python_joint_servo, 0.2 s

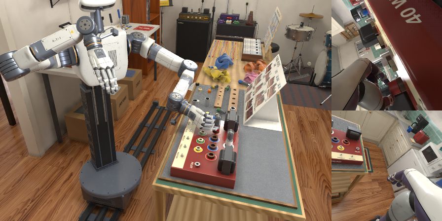R joints 107 45 -72 110 78 -98 62, 521 -167 338, 0 0 -100, 100 0 0, 96, tips 15 -12 123, 21 106 124, 4 106 125, -13 107 122, -28 104 102. L joints 66 33 -81 87 -7 -74 11, 725 252 99, 48 83 -29, -86 50 1, 13, tips 12 -27 124, 15 -65 125, 7 -45 63, -11 -43 56, -22 -42 51. Torso joints 702. Base. Camera 1423 -538 788, -70 50 -51, 58 82 2
right.servo_j([1.863, 0.790, -1.260, 1.928, 1.358, -1.706, 1.085])
right.gripper.move(0.096)
right.move_thumb(0.015, -0.012, 0.123)
right.move_index(0.021, 0.106, 0.124)
right.move_middle(0.004, 0.106, 0.125)
right.move_ring(-0.013, 0.107, 0.122)
right.move_little(-0.028, 0.104, 0.102)
left.servo_j([1.149, 0.573, -1.406, 1.522, -0.122, -1.300, 0.198])
left.gripper.move(0.013)
left.move_thumb(0.012, -0.027, 0.124)
left.move_index(0.015, -0.065, 0.125)
left.move_middle(0.007, -0.045, 0.063)
left.move_ring(-0.011, -0.043, 0.056)
left.move_little(-0.022, -0.042, 0.051)
torso.move(0.702)
base.move(0.000, 0.000, 0.000)

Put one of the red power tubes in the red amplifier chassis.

right.servo_j([1.861, 0.782, -1.264, 1.914, 1.354, -1.703, 1.079])
left.servo_j([1.137, 0.568, -1.412, 1.500, -0.120, -1.283, 0.204])
left.gripper.move(0.000)
left.move_thumb(0.020, -0.067, 0.105)
left.move_index(0.023, -0.027, 0.105)
left.move_middle(0.007, -0.045, 0.064)
